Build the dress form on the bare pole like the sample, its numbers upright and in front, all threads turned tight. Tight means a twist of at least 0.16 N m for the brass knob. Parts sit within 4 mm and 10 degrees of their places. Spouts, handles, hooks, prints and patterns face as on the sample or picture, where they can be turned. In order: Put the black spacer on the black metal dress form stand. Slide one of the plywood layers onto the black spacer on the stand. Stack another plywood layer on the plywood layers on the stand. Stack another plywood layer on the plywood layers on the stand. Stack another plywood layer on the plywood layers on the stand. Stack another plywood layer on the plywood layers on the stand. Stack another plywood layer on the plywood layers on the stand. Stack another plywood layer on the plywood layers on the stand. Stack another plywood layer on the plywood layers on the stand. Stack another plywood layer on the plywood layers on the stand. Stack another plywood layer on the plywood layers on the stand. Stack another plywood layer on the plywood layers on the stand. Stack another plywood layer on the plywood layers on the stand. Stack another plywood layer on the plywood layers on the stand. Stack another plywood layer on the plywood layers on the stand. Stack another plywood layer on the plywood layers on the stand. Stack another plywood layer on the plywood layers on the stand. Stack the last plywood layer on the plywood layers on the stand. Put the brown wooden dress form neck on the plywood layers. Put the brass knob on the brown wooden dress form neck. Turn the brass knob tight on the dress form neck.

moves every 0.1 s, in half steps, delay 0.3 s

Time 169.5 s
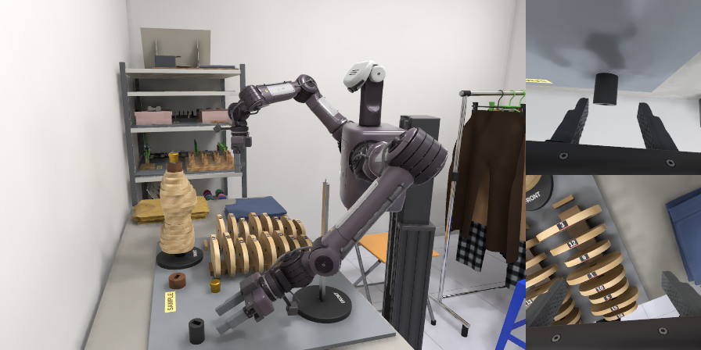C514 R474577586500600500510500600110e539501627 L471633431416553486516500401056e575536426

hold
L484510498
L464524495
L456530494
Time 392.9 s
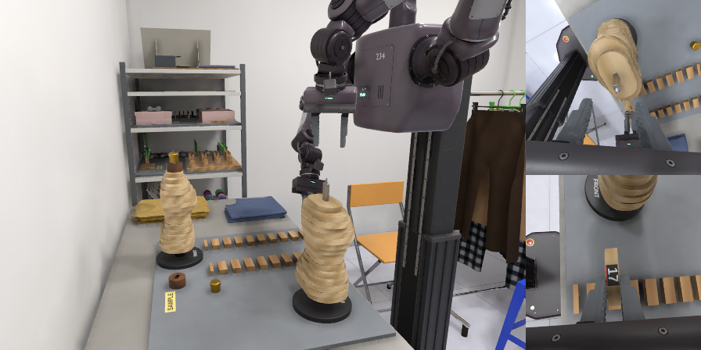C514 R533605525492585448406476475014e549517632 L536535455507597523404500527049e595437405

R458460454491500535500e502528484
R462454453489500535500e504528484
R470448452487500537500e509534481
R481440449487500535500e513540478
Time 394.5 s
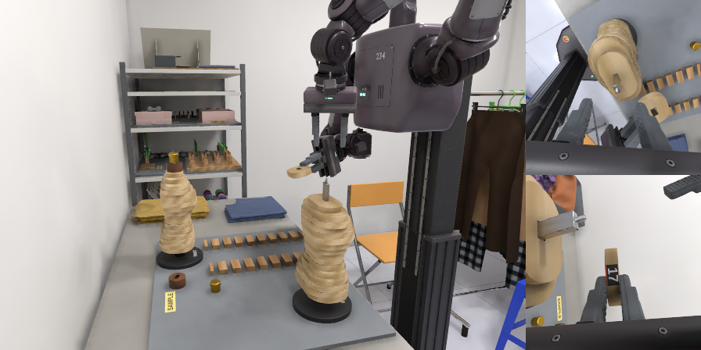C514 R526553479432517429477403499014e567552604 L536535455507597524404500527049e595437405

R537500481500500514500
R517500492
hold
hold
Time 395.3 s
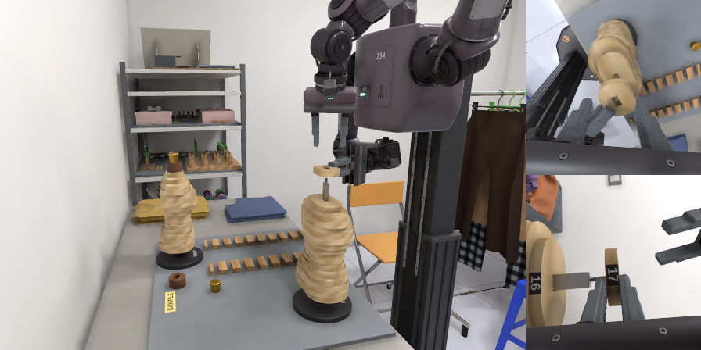C514 R540552469428501431499400500014e577558589 L536535455507597524404500527049e595437405

R501498506
hold
hold
hold
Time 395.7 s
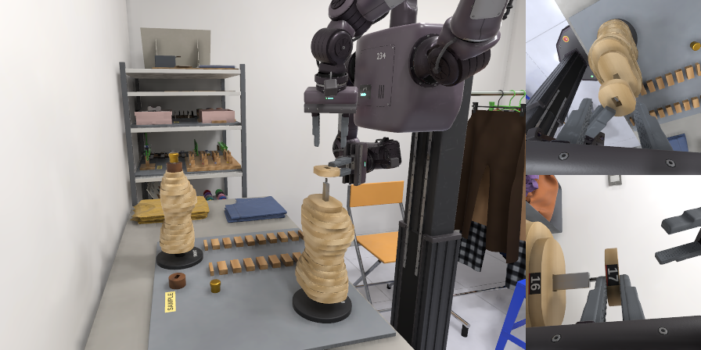C514 R540552469428501431499400500014e577558589 L536535455506597524404500527049e595437405

R502504502
R503512504500502502500e494502497
R503518504
R501522504
R501526504
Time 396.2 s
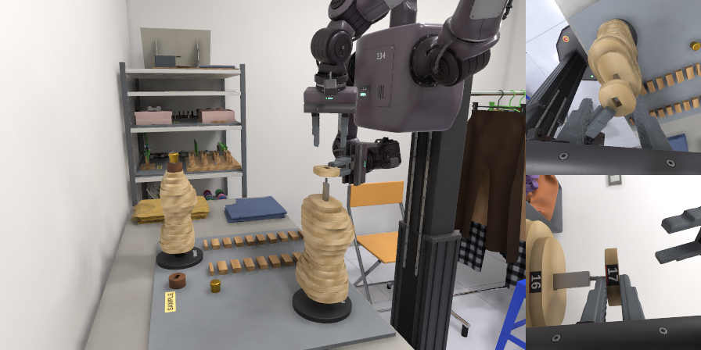C514 R540553469428501431499400500014e577558590 L536535455507597524404500527049e595437405

R501528504
R502528502
R504534503
R503526504
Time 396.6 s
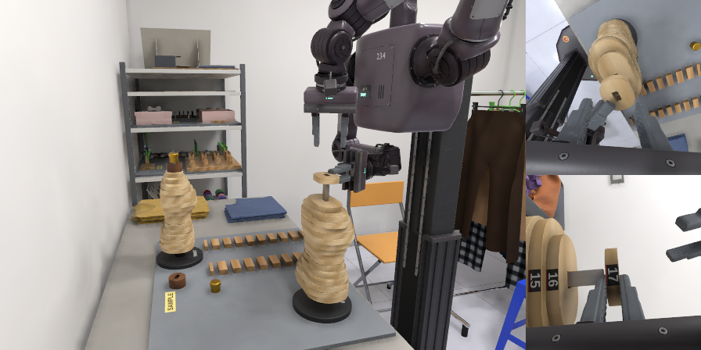C514 R540558469427500431500400500014e577558590 L536535455507597524404500527049e595437405

R503518504500500500510
hold
R503502504
hold
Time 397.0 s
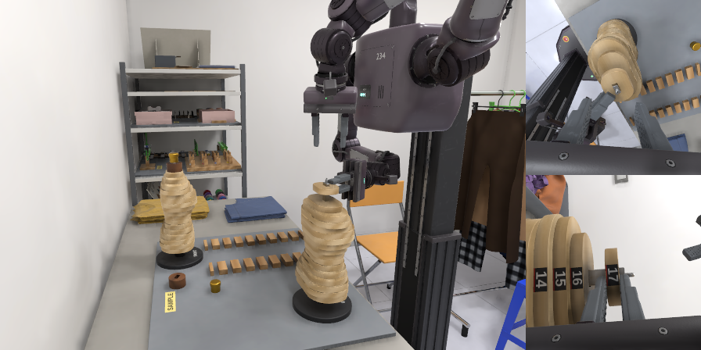C514 R540564469427500431500400500014e577558590 L536535455507597524404500527049e595437405

hold
hold
hold
hold
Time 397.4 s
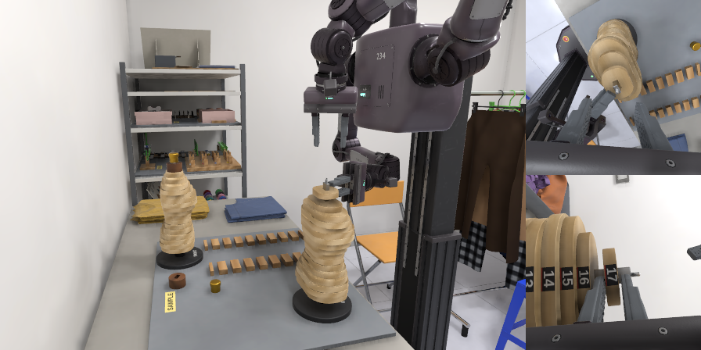C514 R540565469427500431500400500024e577558590 L536535455506597524404500527049e595437405

hold
hold
R500496502
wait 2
R510496513498498500500 L504502499498490500521
R523496527498496500500 L507504491498476498500
R532496547500494500500 L513510481497458494500
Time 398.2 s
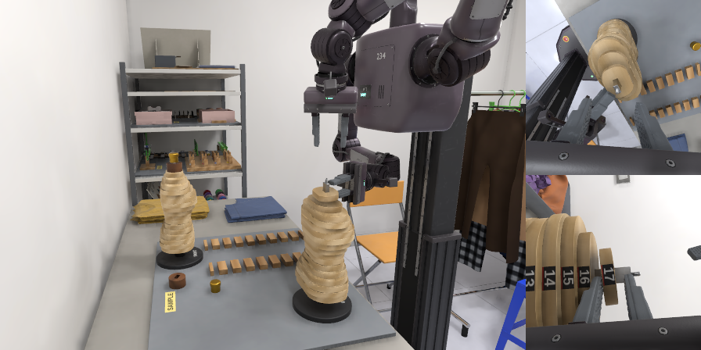C514 R540565469427501431500400499025e577558590 L536535455507597524404500527049e595437405

R531494567500494502500 L516514472495442489500
R513492586500498502500 L516516468493432489500
R493490600500502502500 L517518464493428489500
R482490603500504502500e471448579 L517520464493428489500e527534475
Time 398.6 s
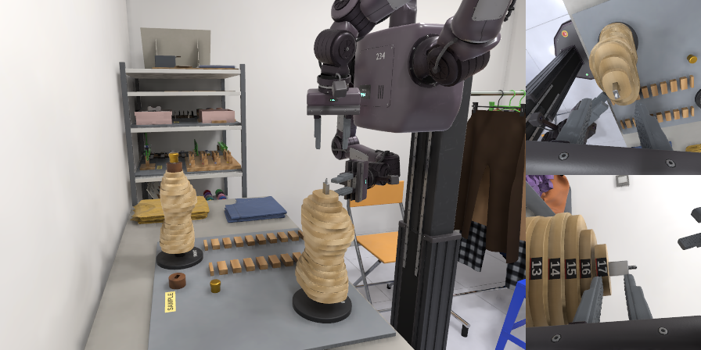C514 R544565475429501429499400499024e577556596 L537537452505597523400503509050e598439403

R480490604498504502500e468440576 L517520464493428489500
R478490604e468430574 L517518462493426489500
R476490604e466422570 L519518462493426489500
R474492603 L521520462493428489500
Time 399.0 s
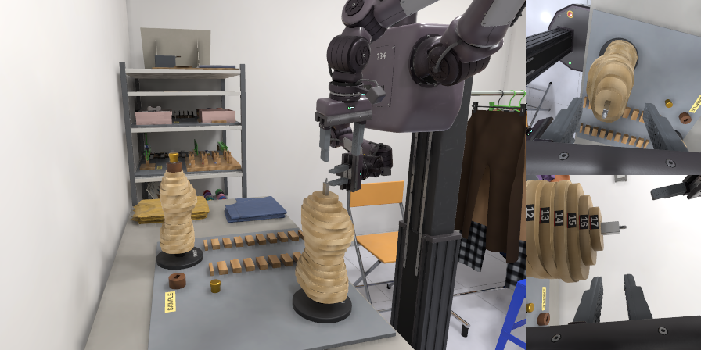C514 R544563495429500429500400499024e573546614 L541541444501598521411510456070e604445398

R474492602500498500500 L519520460493428489500
R470492601 L520520458493426489500
R468494601500498500500 L522524457493426489500
R470494601498498500500 L522526453493428489500
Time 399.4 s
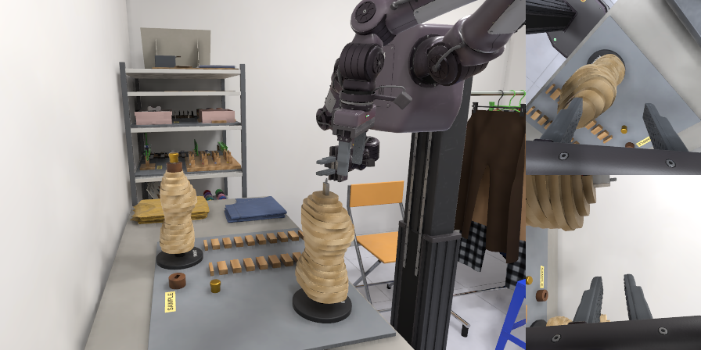C514 R538561518429500430501400500024e565529630 L545545435499599516450514415070e609452394

R473492599 L523528451493428489500
R473492597500500500500 L524530453493428489500e513514496
R478492588 L527530451491426489500e510508499
R487494553 L527532447491426489500e508496503
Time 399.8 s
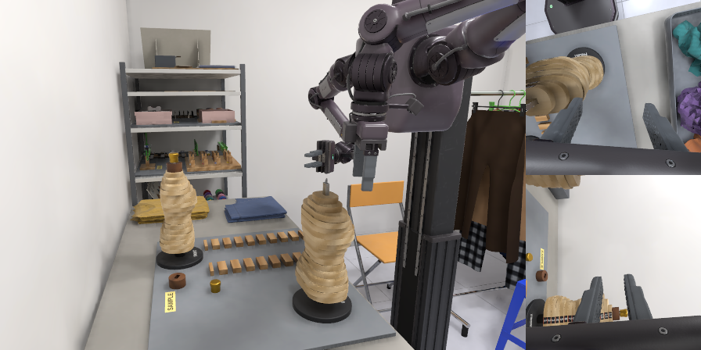C514 R532560541431500428500400500024e558507638 L549551425500599512505511401070e614458391

R498498518 L527536445491428489500e506496501
L530538443491428491500e504508499
L530540441491426491500e505522495
R502500498 L530540439491428489500e503526492
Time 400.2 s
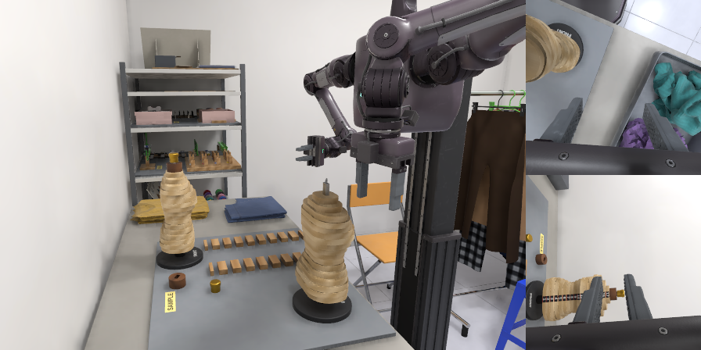C514 R527558558431500427500400500024e553495640 L554558414504600507558504419070e617461391

L532542440491428489500e497514496
L532540442489428490500e492500499
L532536442489428490500e496506497
L534534444491426493500
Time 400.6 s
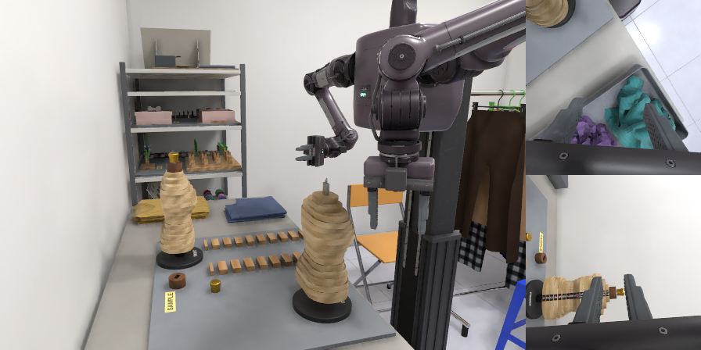C514 R527558558431500428500400500024e554495640 L560567401509599504592493463070e619465389

L536532444491426495500
L538528442490428497500
L538526444492428497500
L537522446492428499500
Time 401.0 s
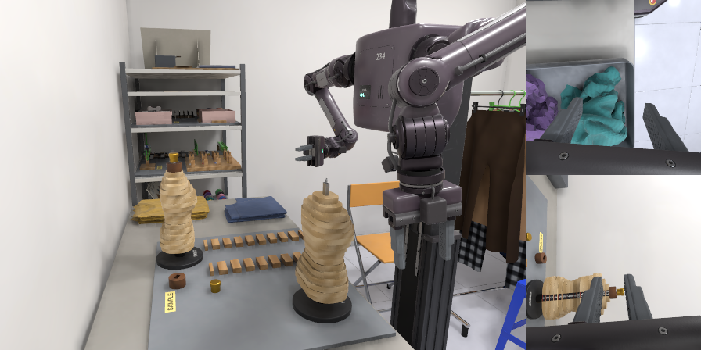C514 R527558558431500428500400500024e554495640 L566576388514599504597485519070e619467389

L539520447492428501500
L539516447492428503500
L541512449491426505500
L543508447491426505500
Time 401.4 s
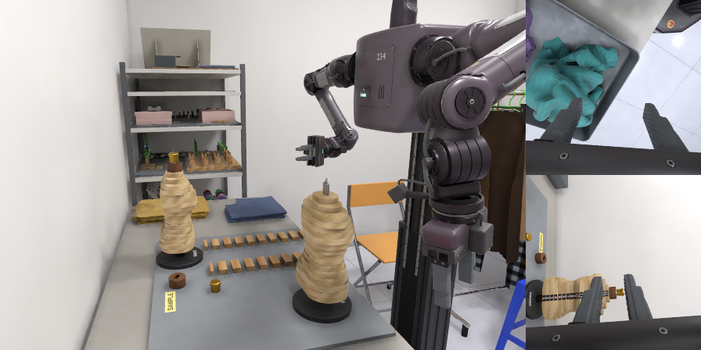C514 R527558558431500428500400500024e554495640 L574582375514599506572486568070e623471389

L545506448491428507500
L545506449491432507500
L541502453491436507500
L529500465493452505500
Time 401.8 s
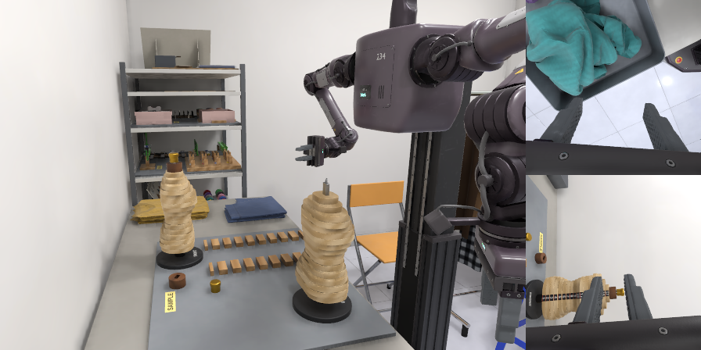C514 R527558558431500428500400500024e554495640 L583586362507600506523493597070e626468390

L519500480494470503500
L509500493496486501500
hold
hold
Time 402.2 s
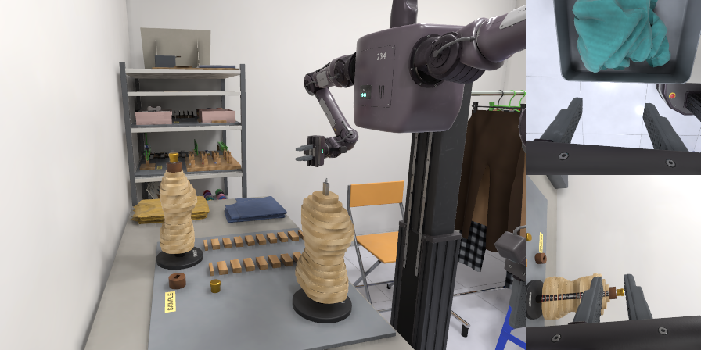C514 R527558558431500428500400500024e554495640 L592587352501600502477498597070e629466392

hold
hold
R504500503 L501498504
L501496506
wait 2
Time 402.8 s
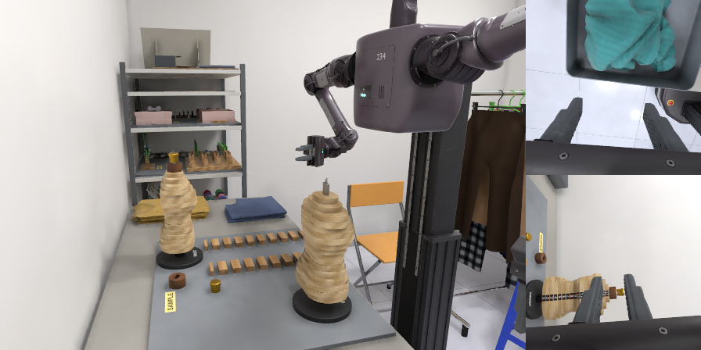C514 R527558558431500428500400500024e554495640 L593587351500600500471500596070e630466392

hold
R502500502 B501499498
B503495491
B506489481
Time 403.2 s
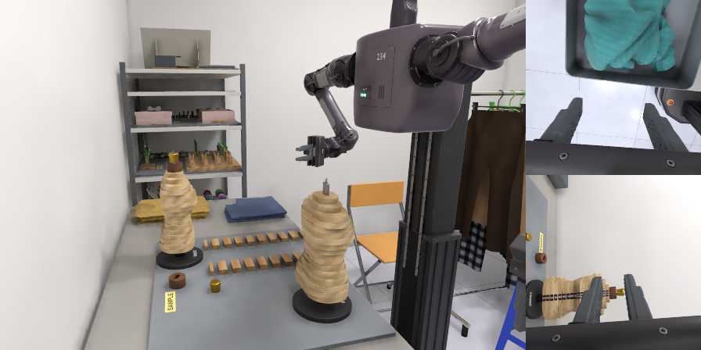C514 R527558558431500428500400500024e554495640 L593587351500600500471500596070e630465392

R497502506500500498500 B510482470
B514476459
L495496507 B517471450
B519467442
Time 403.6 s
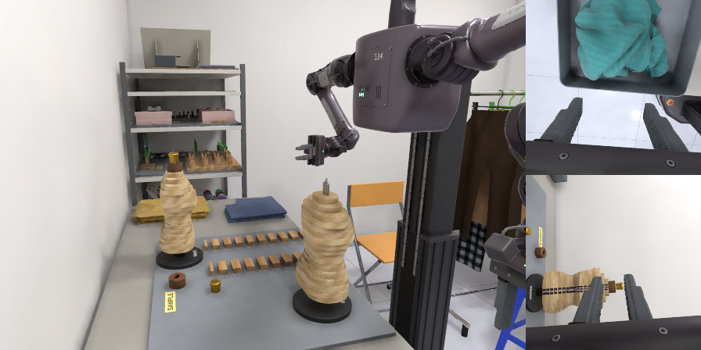C514 R527558563428500431500400500024e555495643 L584587354500600500475500597070e624465393

B520463436
B521459431
B522457427
B523456423
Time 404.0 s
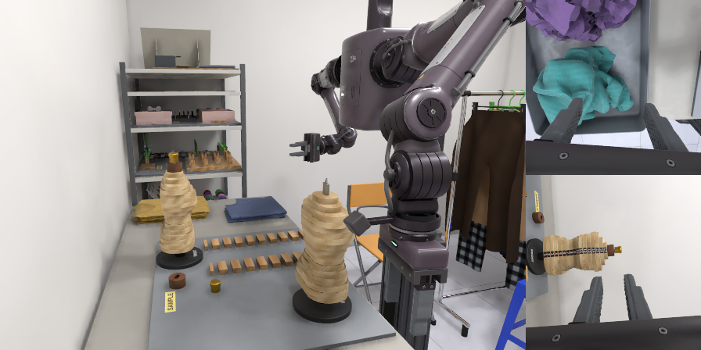C514 R523558587418501443499400500024e564495659 L545587372500600500491500600070e595465402

B524455422
B524455424
B523457426
B522459429
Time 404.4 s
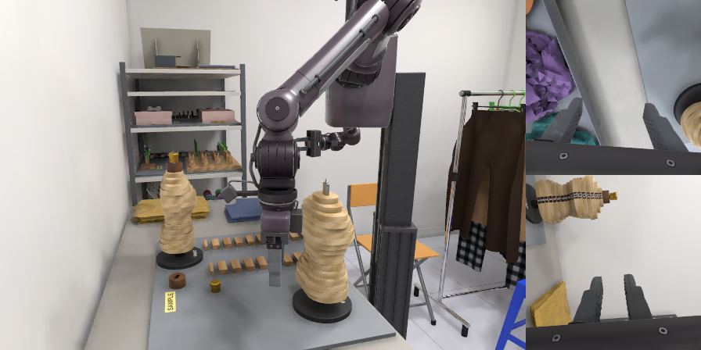C514 R526558621407501464499400500024e582495681 L498587406500600500514500599070e555465423

B520462434
R506498499 B518466441
B516470449
B514476458
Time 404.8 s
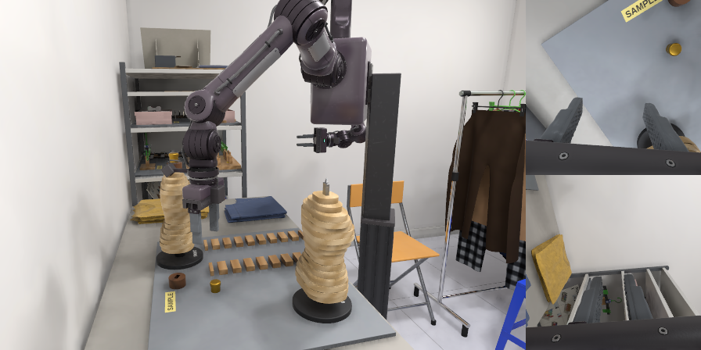C514 R536558652401501485499400500024e605495699 L461587449500600500536500593070e519465454

B511481467
B508488477
B504494488
hold
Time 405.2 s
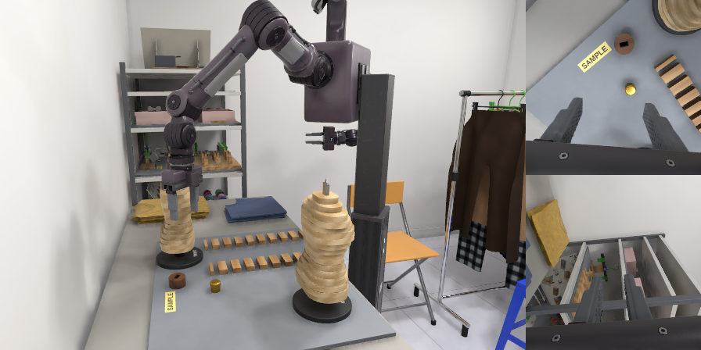C514 R547559672400501500499400501024e623495708 L442586482500600499550500587070e499465480

hold
hold
hold
hold
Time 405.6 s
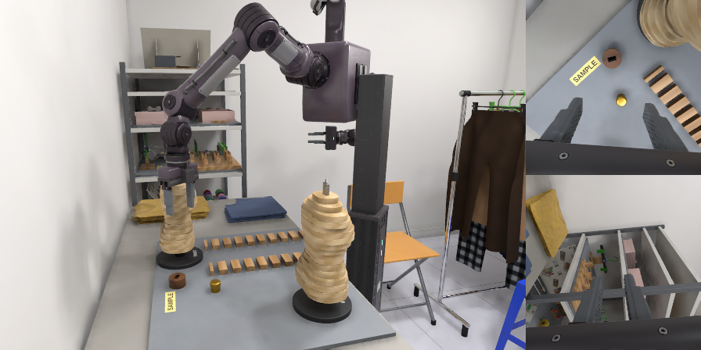C514 R550558675400501504499400500024e629495709 L439587489500600500553500585070e494465488

hold
hold
hold
hold
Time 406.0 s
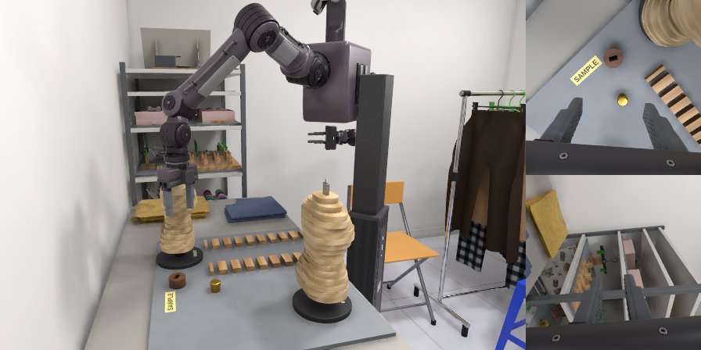C514 R549558675400501504499400500024e628495709 L439587488500600500553500585070e494465488

hold
L494530501498506488500
L488562502497510477500
L487588506500506482500
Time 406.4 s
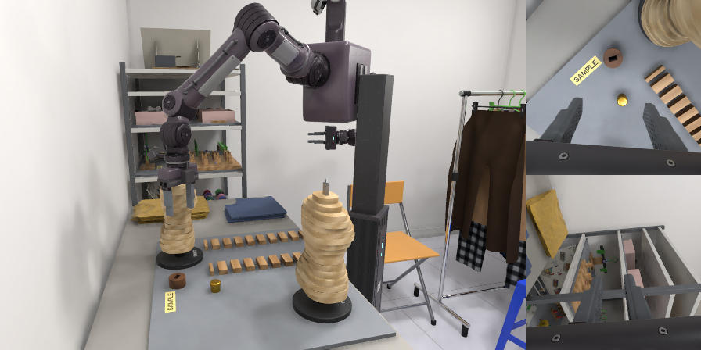C514 R550558675400501504499400500024e628495709 L439587488500600500553500585070e494465488

L485600508503502490500
L486606512503500494500
L488602515502498500500
L493592509500494516500
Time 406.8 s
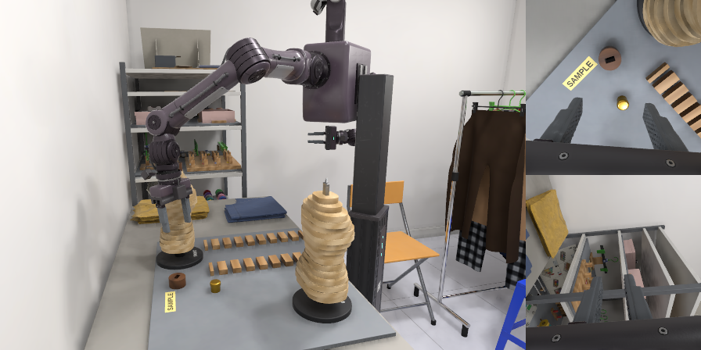C514 R549558675400501504499400500024e628495709 L436602489512599499556494582070e488485488

L496574499496490528500
L501540496497492522500
L500510500499498510500
L500498500
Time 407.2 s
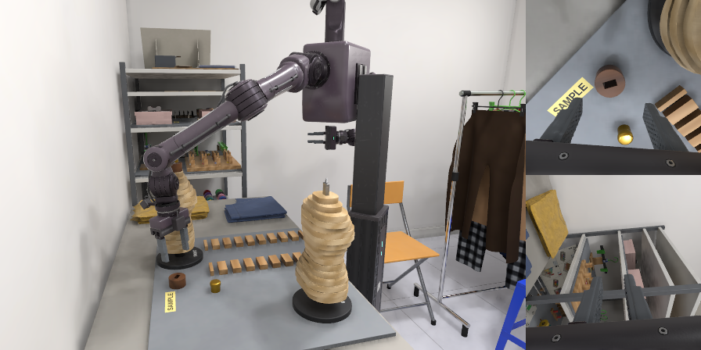C514 R549558675400501504499400500024e628495709 L433624491507600501554495584070e487510493

hold
hold
hold
L502520500
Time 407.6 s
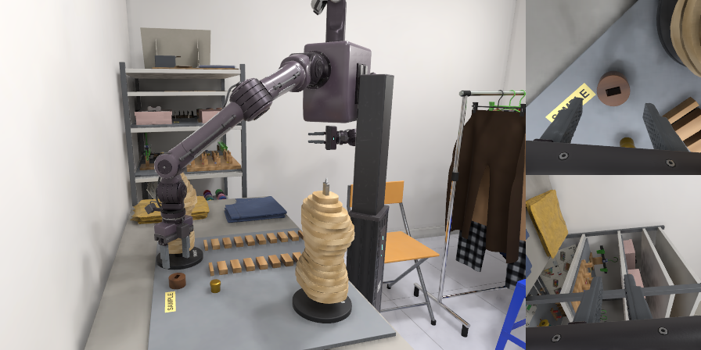C514 R550558675400501504499400500024e628495709 L433627491500600500552500585070e490509491

L502542502
L501550504
L500546500
L502544500
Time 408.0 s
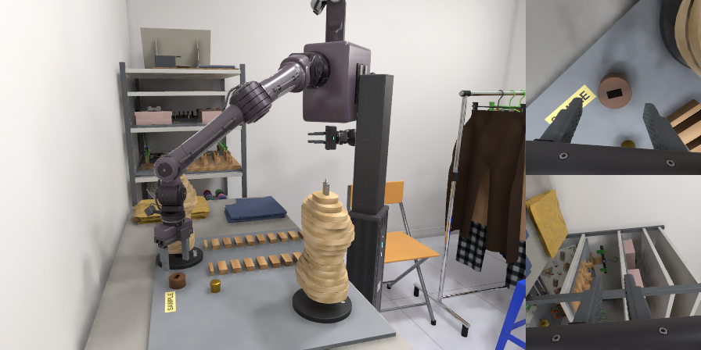C514 R550558675400501504499400500024e628495709 L433631491500600500552500585070e489511492

L502538502
L504526503
L502514500
L502506498
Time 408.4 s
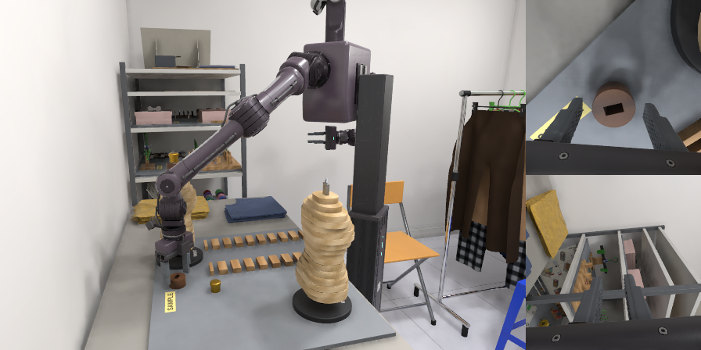C514 R549558675400501504499400500024e628495709 L433641491500600500552500585070e488521498

hold
hold
L502498500500500500460
L502498500500500500460
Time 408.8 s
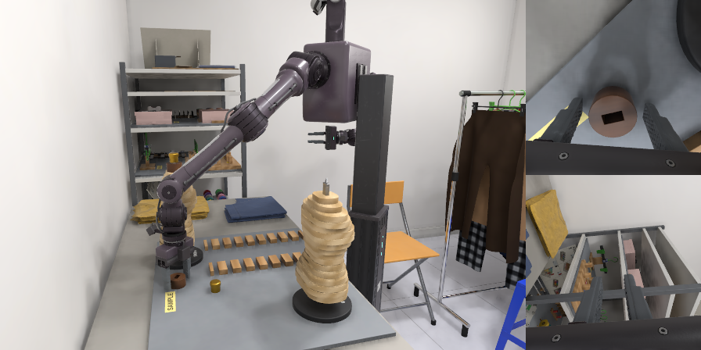C514 R550558675400501504499400500024e628495709 L433645491500600500552500585070e487525502

L502498500500500500460
hold
L502498500500500502460
L502498500500500502460
L502498500500500500490
L502500500500500500490
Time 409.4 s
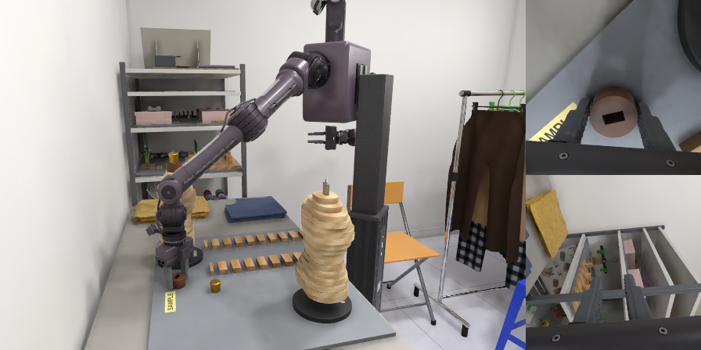C514 R550558675400501504499400500024e628495709 L433645491500600500552500585049e487525502

L502498500500500500490
hold
hold
hold
hold
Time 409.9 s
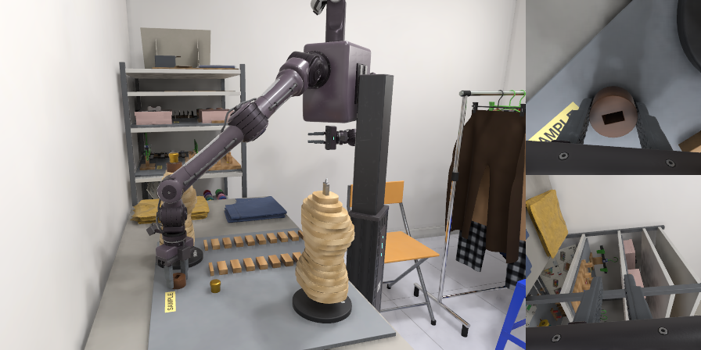C514 R550558675400501504499400500024e628495709 L433645491500600500552500585049e487525502

hold
L502478500
L504454499
L519434492500510500500
L538426489502524500500
L558432486502538500500
L575442484504550501500
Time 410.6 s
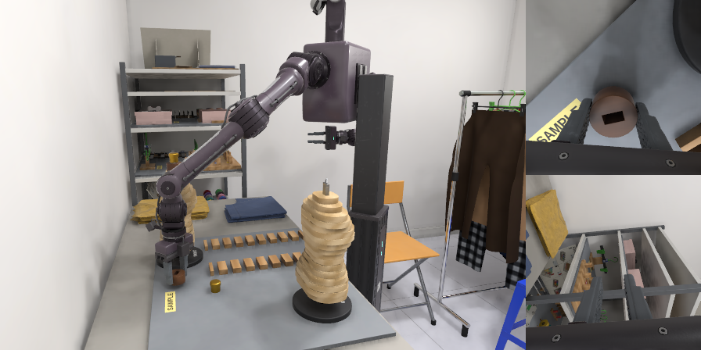C514 R549558675400501504499400500024e628495709 L433640491500600500552500585049e488521498

L583448483504554499500
L585448483504554499500e467380518
L583446481504554499500e472396527
L582444479502552498500
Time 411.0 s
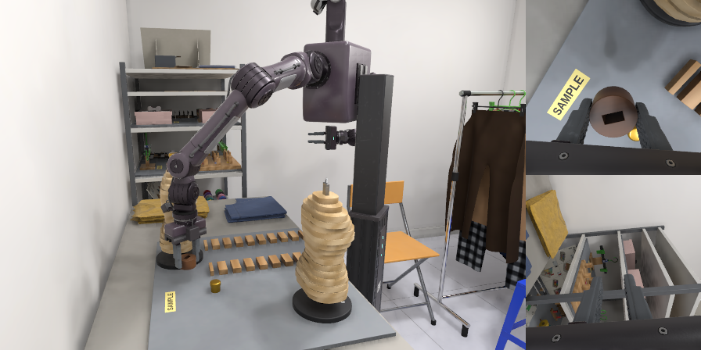C514 R550558675400501504499400500024e628495709 L444626487499600501573500568049e491496487

L582444479502552498500
L578442478504554501500
L577440480506554501500
L575440482504552499500
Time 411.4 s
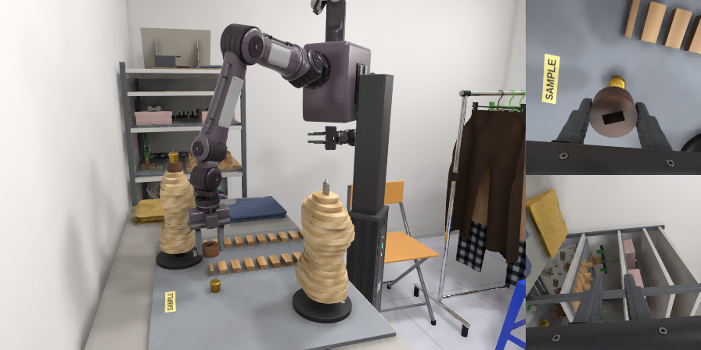C514 R549558675400501504499400500024e628495709 L462614483502600503595497533049e484472492

L573438483504552499500
L571434483506554499500
L571432485506554499500
L571430485506552499500
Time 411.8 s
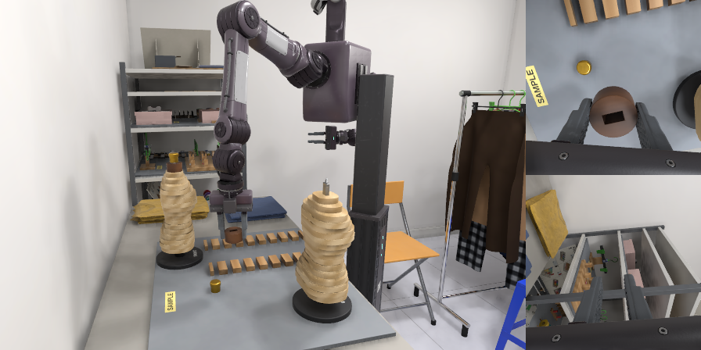C514 R550558675400501504499400500024e628495709 L479601478504600504600497492049e482459499

L568428487506552499500
L566426489506554499500e487480537
L564424486506554499500e485484536
L564422488506554497500
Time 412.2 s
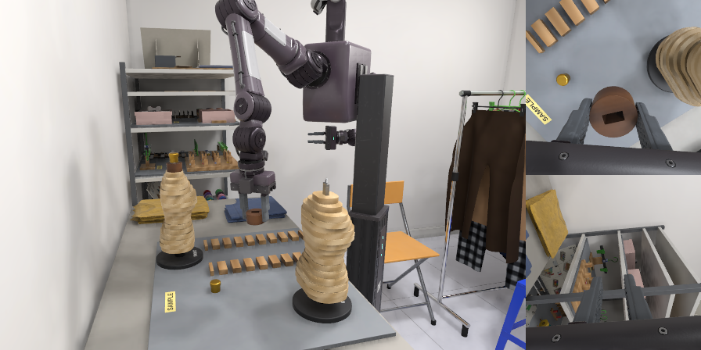C514 R550558675400501504499400500024e628495709 L494586475507600506588497453049e480450507

L564422490508552497500
L564424488508552499500
L566428487506552499500
L568434487506552501500
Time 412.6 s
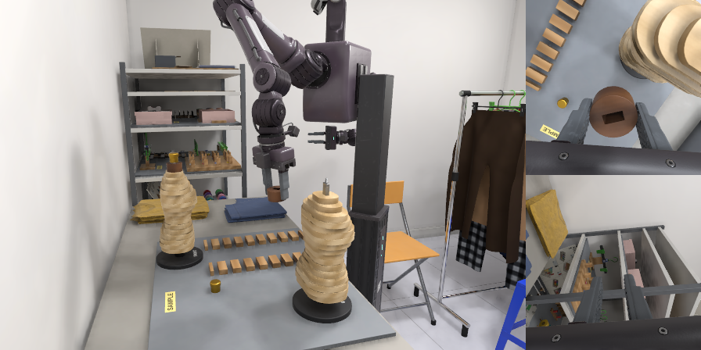C514 R550558675400501504499400500024e628495709 L508569472511599507561499421049e477446515

L573454485503548506500
L579478482498542512500
L581500481496536516500
L577514482496530518500e535542420
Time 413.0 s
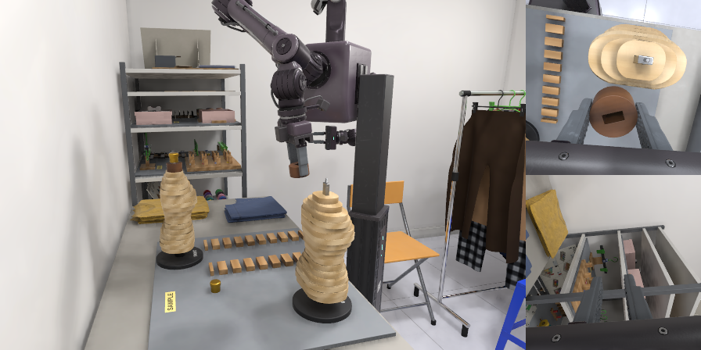C514 R550558675400501504499400500024e628495709 L522552469514599507526503403049e476445519

L558516488496522516500
L535510493497514510500
L514504498
hold
